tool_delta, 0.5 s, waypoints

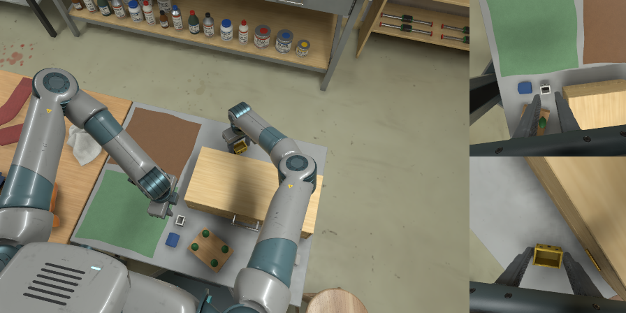R 22 1236 583, 0 100 0, -85 0 -53, 68. L -214 1102 292, 0 100 0, 25 0 97, 31. Base. Camera 1265, 0 92 40, 100 0 0

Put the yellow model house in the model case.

R500500500500500500490 L500500500 B500500500
